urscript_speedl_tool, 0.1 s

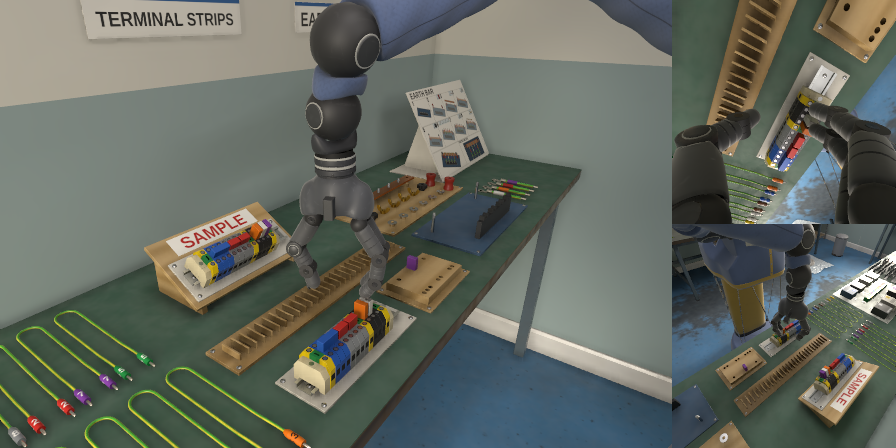R 8 383 629, 4 100 -2, 97 -4 -24, 65, tips 0 -43 177, 15 42 178, -15 46 177. Camera 473, 0 41 91, 100 -1 0

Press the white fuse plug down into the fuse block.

speedl(in_tool([0.097, 0.042, -0.045, 0.00, 0.00, 0.00]), a=5)
rq_move(180)
set_thumb([0.000, 0.000, 0.000])
set_index([0.000, -0.020, 0.001])
set_middle([0.000, -0.021, -0.004])
